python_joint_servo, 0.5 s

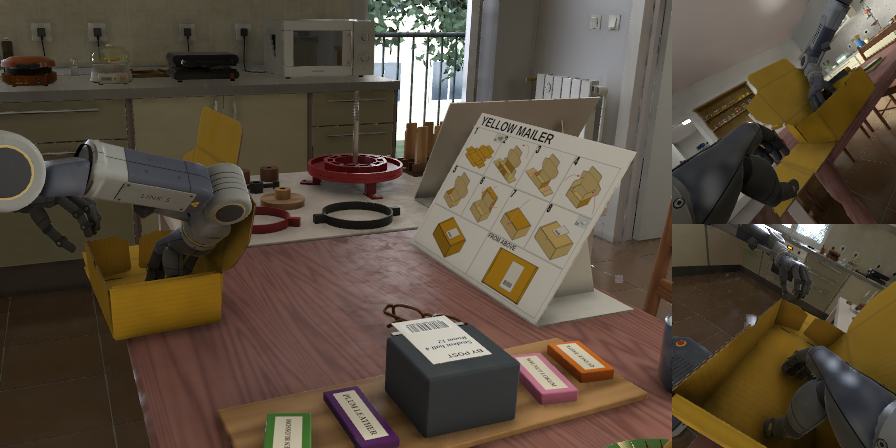R joints -13 60 -6 12 46 -84 -87, 525 26 770, -26 -1 -97, -13 99 3, 73, tips 15 3 124, 21 90 126, 5 91 126, -13 91 122, -27 92 108. L joints 29 -1 24 85 77 -85 -95, 415 298 799, 53 -35 -77, -65 42 -63, 37, tips 15 -21 125, 21 -73 125, 4 -73 125, -13 -73 122, -28 -76 109. Torso joints 581. Base. Camera 392 -1042 1219, 36 89 -30, 93 -37 1
right.servo_j([-0.222, 1.048, -0.110, 0.216, 0.804, -1.471, -1.523])
right.gripper.move(0.073)
right.move_thumb(0.015, 0.003, 0.124)
right.move_index(0.021, 0.090, 0.126)
right.move_middle(0.005, 0.091, 0.126)
right.move_ring(-0.013, 0.091, 0.122)
right.move_little(-0.027, 0.092, 0.108)
left.servo_j([0.505, -0.026, 0.427, 1.480, 1.350, -1.492, -1.663])
left.gripper.move(0.037)
left.move_thumb(0.015, -0.021, 0.125)
left.move_index(0.021, -0.073, 0.125)
left.move_middle(0.004, -0.073, 0.125)
left.move_ring(-0.013, -0.073, 0.122)
left.move_little(-0.028, -0.076, 0.109)
torso.move(0.581)
base.move(0.000, 0.000, 0.000)

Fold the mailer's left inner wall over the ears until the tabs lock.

right.servo_j([-0.233, 1.063, -0.120, 0.169, 0.791, -1.460, -1.522])
right.move_thumb(0.015, 0.004, 0.124)
right.move_middle(0.004, 0.091, 0.126)
right.move_ring(-0.013, 0.094, 0.123)
right.move_little(-0.027, 0.093, 0.108)
left.servo_j([0.510, -0.012, 0.432, 1.451, 1.358, -1.507, -1.685])
left.move_little(-0.027, -0.076, 0.109)
